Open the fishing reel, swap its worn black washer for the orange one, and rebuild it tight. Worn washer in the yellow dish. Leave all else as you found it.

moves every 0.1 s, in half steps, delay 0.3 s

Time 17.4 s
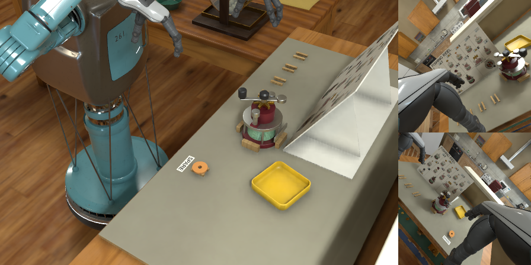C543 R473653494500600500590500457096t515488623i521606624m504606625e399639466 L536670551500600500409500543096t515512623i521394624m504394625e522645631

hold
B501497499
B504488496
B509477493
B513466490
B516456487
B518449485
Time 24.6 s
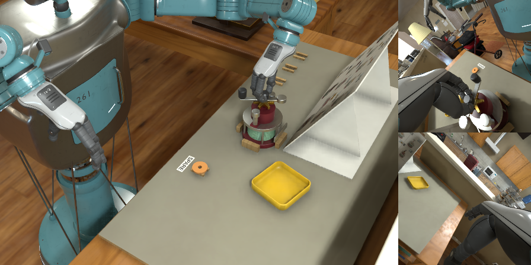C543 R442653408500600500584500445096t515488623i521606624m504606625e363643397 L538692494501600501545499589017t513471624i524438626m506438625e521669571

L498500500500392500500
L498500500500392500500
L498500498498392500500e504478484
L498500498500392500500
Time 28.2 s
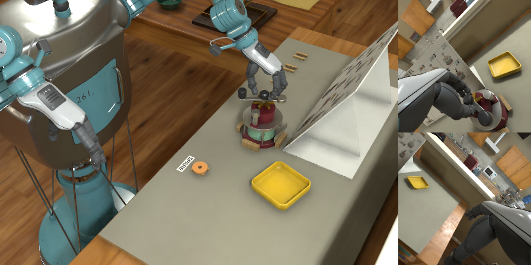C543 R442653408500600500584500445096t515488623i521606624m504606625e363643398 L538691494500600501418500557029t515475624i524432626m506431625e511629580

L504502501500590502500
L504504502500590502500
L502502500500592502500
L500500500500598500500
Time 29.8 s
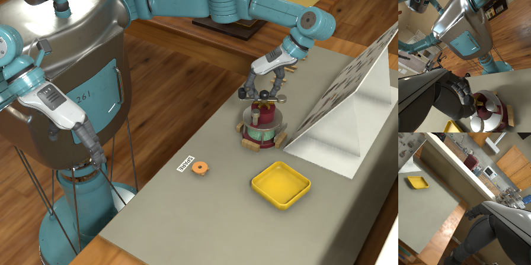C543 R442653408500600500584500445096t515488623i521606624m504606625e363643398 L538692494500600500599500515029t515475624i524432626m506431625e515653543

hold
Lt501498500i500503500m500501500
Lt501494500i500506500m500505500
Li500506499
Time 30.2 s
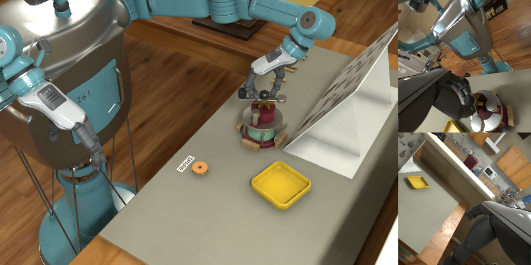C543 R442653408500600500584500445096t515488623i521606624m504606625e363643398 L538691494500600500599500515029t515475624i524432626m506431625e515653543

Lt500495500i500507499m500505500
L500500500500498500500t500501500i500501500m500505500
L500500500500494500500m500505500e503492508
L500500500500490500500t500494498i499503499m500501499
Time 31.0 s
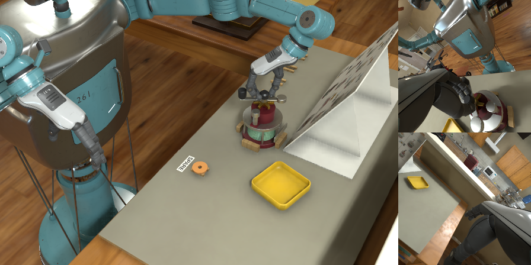C543 R441653408500600500584500445096t515488623i521606624m504606625e363643398 L538691494500600501596499528019t515471624i524437626m506437625e517652548

L500500502498386500500t504482495i498510497m499508497e496484625
L500500500498388500500t504481494m499509496
Re500500500 L498498500498394500500e480462578
L498500500498402500500t505481494e477452553
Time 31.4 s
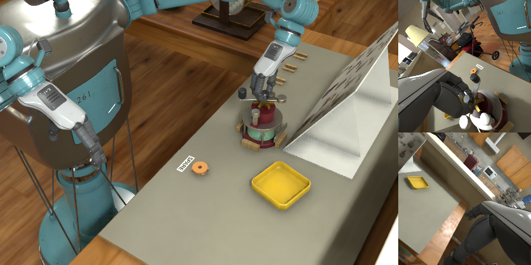C543 R442653408500600500584500445096t515488623i521606624m504606625e363643398 L538692494501600501547498588017t514470624i524438625m506437625e519651575

L498500500498408500500
L498498500498410500500
L498500500498408500500e481444489
L498500500500406500500e491462473
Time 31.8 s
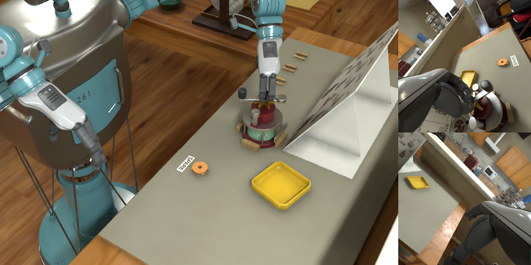C543 R442653408500600500584500445096t515488623i521606624m504606625e363643398 L538692494500600501477499597016t514469624i525438625m506438625e515642587

L498500500500402500500e500478452
L500500498500394500500
L498500498502390498500i497511496
L498500498502388498500e486466391
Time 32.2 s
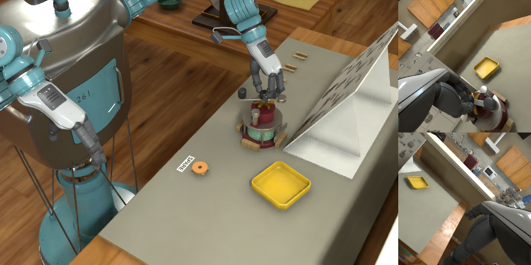C543 R442653408500600500584500445096t515488623i521606624m504606625e363643398 L538692494499600500420499560016t514469624i525438626m506437625e513634582

L500500498502386498500
L500498498502386498500
L500500498502386498500e476496392
L500500498502386498500
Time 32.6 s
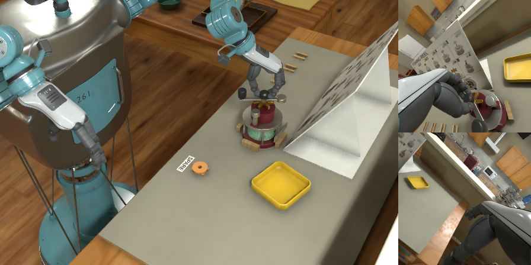C543 R442653408500600500584500445096t515488623i521606624m504606625e363643398 L538691494499600499401499484017t514469624i524438625m506438625e511628563

L500498498502386500500e478522408
L500500498502386500500
L500500500502386500500e484546421
L500500500502412500500e478528437
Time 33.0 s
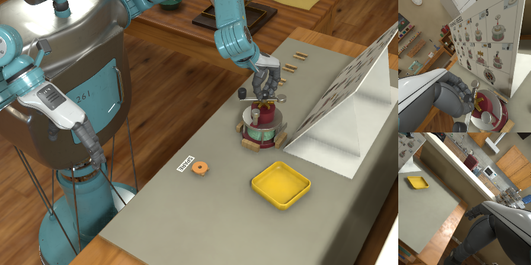C543 R441653408500600500584500445096t515488623i521606624m504606625e363643398 L538691494499600499445499416017t515469624i524437625m506438625e507630542

Re500504498 L500500498502456500500
hold
Lt504485496i499510497m500506498
Lt504483494i498511496m500507497
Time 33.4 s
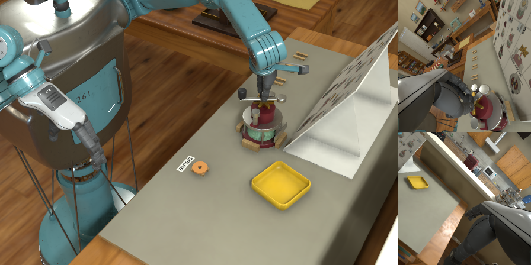C543 R441653408500600500584500445096t515488623i521606624m504606625e363643398 L538691494500600499503500400017t515469624i524437625m506438625e504636530

Lt502491498i499506499m500504499
L500500500500504500500t499500500i499500500m500501500
L500500500500528500500t500501500i500499500m500499500
L500500500500570500500t500501500i500499500m500499500
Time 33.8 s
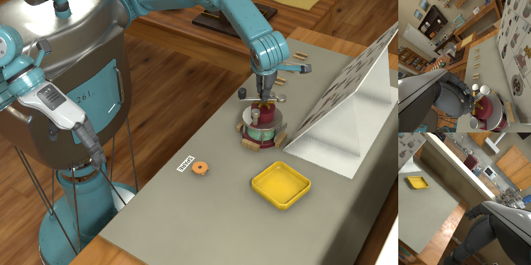C543 R441653408500600500584500445096t515488623i521606624m504606625e363643398 L538691494500600500503500400017t515469624i524437625m506438625e504637530

L500500500500602500500t500502500i500498500m500498500e504444563
L500498500500614500500t500502500i500498500m500497500
L500498502500614500500t500504499i500497499m500496499e509456584
L500500500498612500500m500498499
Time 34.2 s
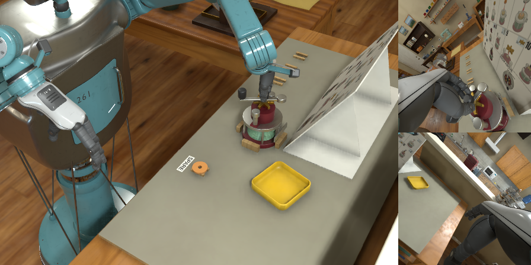C543 R442653408500600500584500445096t515488623i521606624m504606625e363643398 L538691494500600500460500408021t515472624i524435626m506436625e504630537

L500500500498612500500t500502500i500498500m500499500e515482599
L498500502500612500500m501499500
L498500502500612500500m501499501
L500500502500612502500e520530609
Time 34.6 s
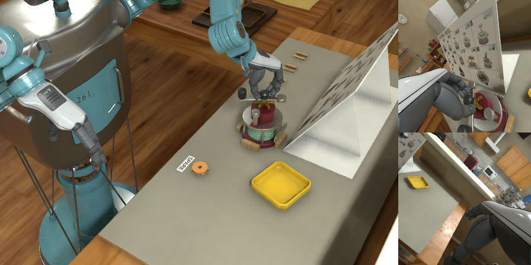C543 R442653408500600500584500445096t515488623i521606624m504606625e363643398 L538691494500600500405500468028t515475624i524432625m506433625e507623556

L502502502500610502500
L502500502500604500500e514544580
L502502502500598500500
L502500500500594502500
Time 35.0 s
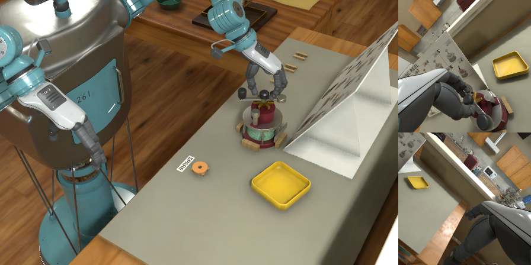C543 R442653408500600500584500445096t515488623i521606624m504606625e363643398 L538691494500600501412500548029t515475624i524431626m507431626e511628578

L504502501500592502500e523572521
L504502501500590502500
L504504502500590502500
L502500500500594502500
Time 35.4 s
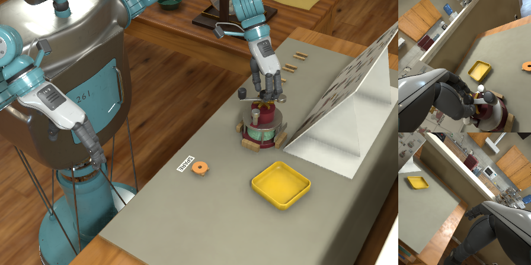C543 R441653408500600500584500445096t515488623i521606624m504606625e363643398 L538691494501600501464500593029t515475624i524431626m507431626e514640587

L500502500500602500500
L500502498500610500500e516524407
L500502498500614500500
L500500498500616498500
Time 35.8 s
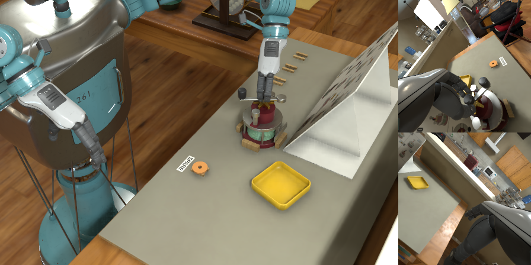C543 R442653408500600500584500445096t515488623i521606624m504606625e363643398 L538691495500600500532500595029t515475624i524431626m507431626e519650580

L500502500502616498500
L498500500502600498500
L496500498502558498500
L500500500504520499500
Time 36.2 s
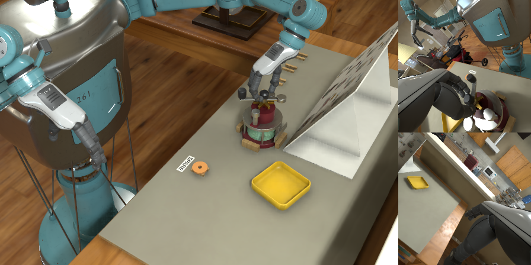C543 R442653408500600500584500445096t515488623i521606624m504606625e363643398 L539691494500600499592500540029t515475624i524431626m507431626e518653554

hold
L502500500502500498500
hold
hold
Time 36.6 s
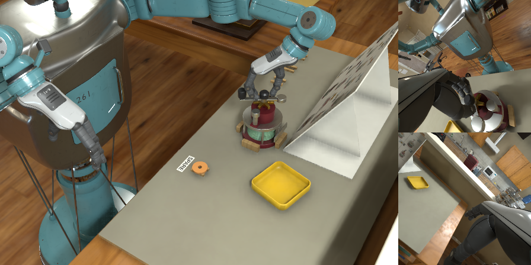C543 R442653408500600500584500445096t515488623i521606624m504606625e363643398 L538691494499600500599501515029t515475624i524431626m507431626e515653542

hold
L498500500t500496500i500505500m500505500
Lt500495500i500506500m500506500
Li500506500m500506500
L500500500500498500500t500501500i500506500m500506500
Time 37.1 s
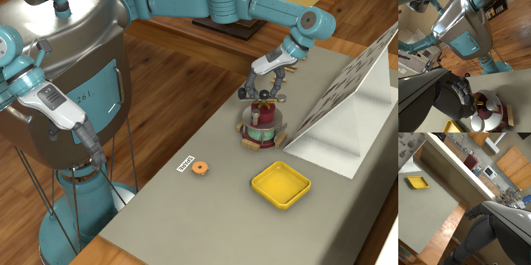C543 R442653408500600500584500445096t515488623i521606624m504606625e363643398 L538691494500600500599500515029t515475624i524432626m507432626e515653543

L500500500500494500500t500499500i500502500m500501500e500492512
L500500502500482500500t501491498i499504498m500504498
L502500502500446500500t501483495i499506497m499506496
L502500500500410500500t502479494i498509497m499509496
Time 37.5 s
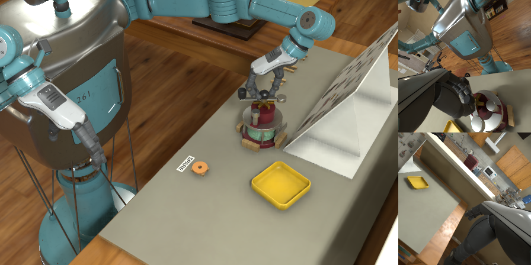C543 R442653408500600500584500445096t515488623i521606624m504606625e363643398 L538691494500600500599500516021t515473625i524438626m507438626e516653544

L502498502498392500500e518494638
L500498502498386500500i498510497m500509496
L500498500498386500500m500510496
L500498500498388502500e483470597
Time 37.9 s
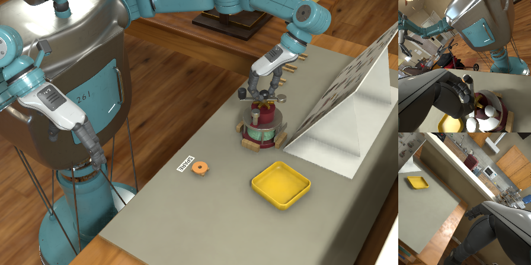C543 R442653408500600500584500445096t515488623i521606624m504606625e363643398 L538691494501600501581499558017t515470624i524438625m506438625e520652564

L500498500498396502500
L498498500498404500500e476448547
L498500500498408500500
L498498500498410500500
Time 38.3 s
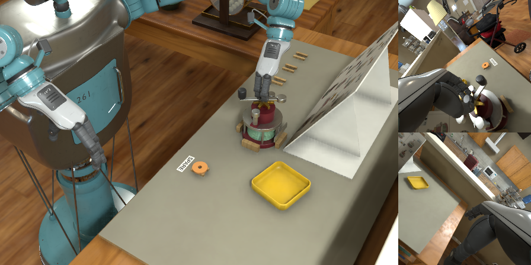C543 R442653408500600500584500445096t515488623i521606624m504606625e363643398 L538691494500600501514499599017t515470624i524438625m507438625e517646584

L498498500500408500500
L498500500500404500500e494468469
L498500500500398498500
L498500500502394498500
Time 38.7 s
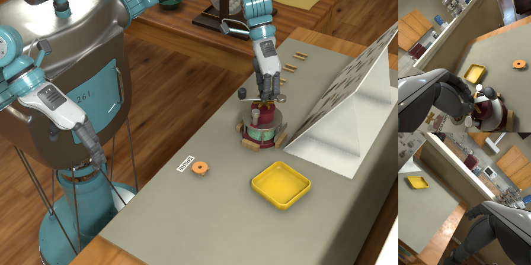C543 R442653408500600500584500445096t515488623i521606624m504606625e363643398 L538691494499600500449499586017t514470624i524438625m507438625e513636586

L498498500502390498500t505482494
L500498500502386498500
L500498500500386498500e484484391
L498500498502386498500
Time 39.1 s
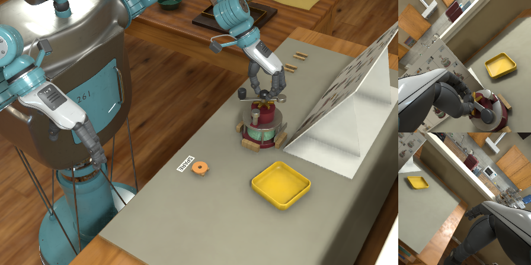C543 R442653408500600500584500445096t515488623i521606624m504606625e363643398 L538691494499600500404499529017t514470624i524438625m507438625e512630572

L498500498502386500500e475500394
L498498498502386500500
L500498498502386498500
L500500498502386498500e485544417
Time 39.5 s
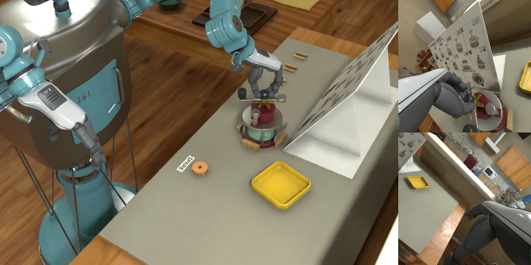C543 R442653408500600500584500445096t515488623i521606624m504606625e363643398 L538691494499600500414499449017t516470624i524438625m507438625e509628550

L500500500502390500500e478538422
L500498498500424500500e479522445
L498498498500468498500
hold
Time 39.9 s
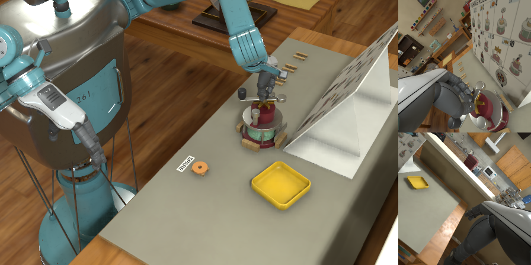C543 R442653408500600500584500445096t515488623i521606624m504606625e363643398 L538691494500600500479500402017t516470624i524438625m507438625e505635533

L500498498500500500500
hold
Lt501482494
Lt501485495i498509497m499508496
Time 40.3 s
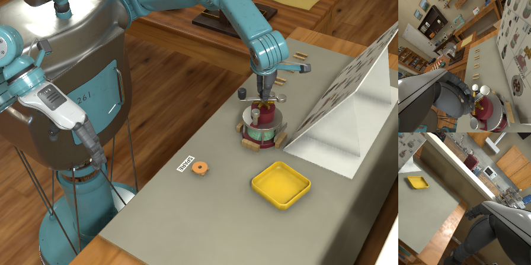C543 R442653408500600500584500445096t515488623i521606624m504606625e364643397 L538691494500600500503500400017t516470624i524438625m507438625e504636530

L500498500t500493499i499504499m500503499
L500500500500506500500t501500500i500499500m500499500
L500500500500540500500t501501500i500499500
L500500500500582500500t501502500i500498500m500498500e502452545
L500498500500608500500t500502500i500498500m500498500
L500498500500614500500t500504500i500496500m500496500
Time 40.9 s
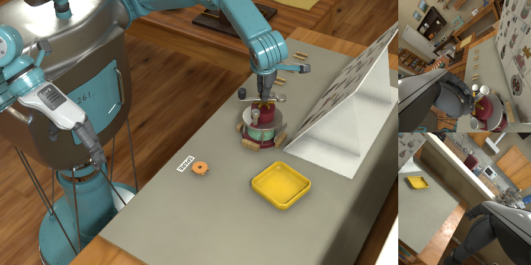C543 R442653408500600500584500445096t515488623i521606624m504606625e364643397 L538691494500600500491500400020t516471624i524436626m506437626e504635532

L500500500500614500500e511462584
L500500502500612500500t500502500m500497500
L498500502500612502500t499500500e515484603
L498500502500612502500
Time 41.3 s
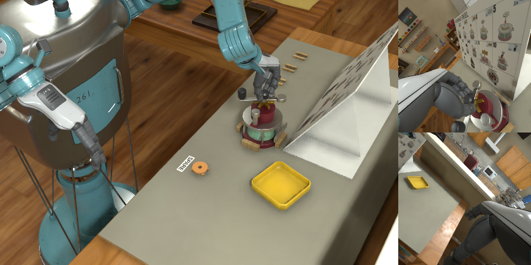C543 R442653408500600500584500445096t515488623i521606624m504606625e363643398 L538691494500600500422500438027t516475624i524432626m506433626e506624548

L500502502500612500500
L500502502498612500500e521536606
L500500502500608502500
L502500502500602502500e513544574
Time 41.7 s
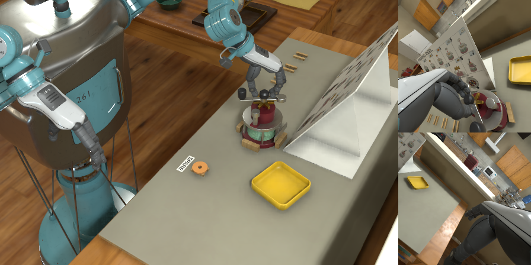C543 R442653408500600500584500445096t515488623i521606624m504606625e363643398 L538691494500600501401500516029t516475624i524432626m506431626e509625569

L504502501500596502500
L504502501498592502500e519564537
L504502501500592502500e523574521
L504502502500592502500
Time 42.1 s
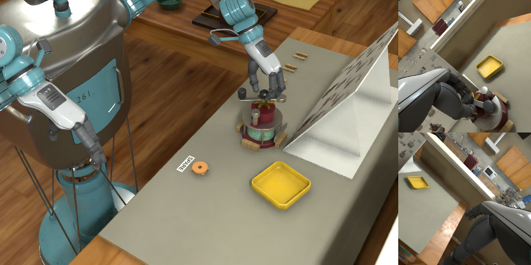C543 R442653408500600500584500445096t515488623i521606624m504606625e363643398 L538691494500600501439499580029t516475624i524432626m506431626e512633585

L502500500500594502500
L500500500500600500500
L500502500500608500500
L500502500500612500500e513520403
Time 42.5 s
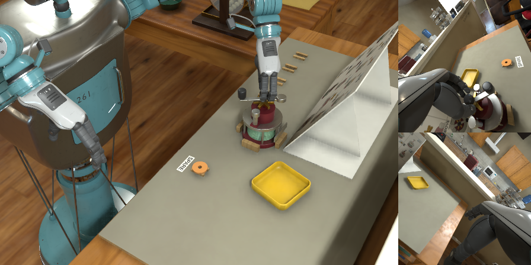C543 R442653408500600500584500445096t515488623i521606624m504606625e363643398 L538691495500600501502499600029t516475624i524432626m506431626e517647585

L500502498500614500500
L500500498500616498500
L500502498502614498500
L498500498502586498500
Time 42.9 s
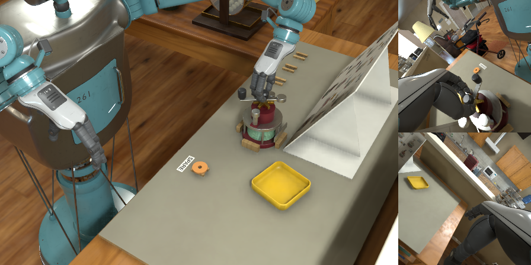C543 R442653408500600500584500445096t515488623i521606624m504606625e363643398 L539691495500600499573500568029t516475624i524432626m506431626e520652566

L498500500504542499500
hold
L502500502502500498500
hold
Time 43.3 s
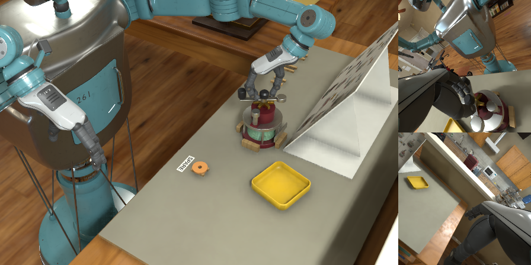C543 R442653408500600500584500445096t515488623i521606624m504606625e363643398 L538691494499600499599501515029t515475624i524432626m506431626e516653543

hold
hold
Lt500499500i500502500m500501500
Lt500495500i500506500m500506500
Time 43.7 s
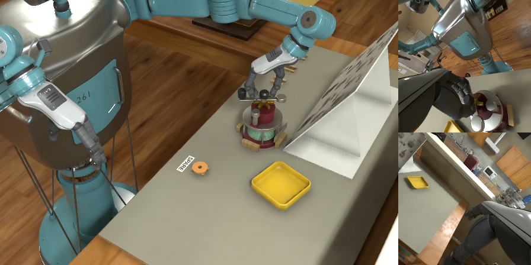C543 R442653408500600500584500445096t515488623i521606624m504606625e363643397 L538691494500600500599500515028t515475624i524432626m506431626e515653543

Li500506500
L500500500500498500500t500495500i500507500m500506500
Lt499500500i500502500m500501500
L500500500500494500500t500493498i499504498m500504498
L500500500500484500500t501485495i498507497m500507496e507492525
L502500500500448500500t502480493i498510496m499510495
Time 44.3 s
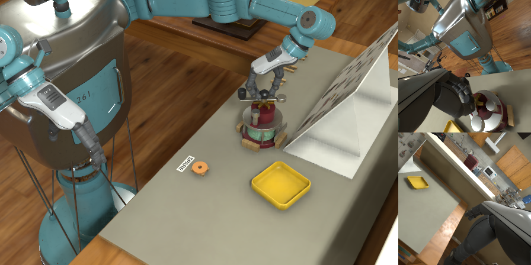C543 R442653408500600500584500445096t515488623i521606624m504606625e363643398 L538691494500600500599500515020t516472625i524437626m506436626e516653543

L502500502500410500500m499509496
L500498502498390500500i498511497e520494640
L500498502498386500500
L500498502498386500500
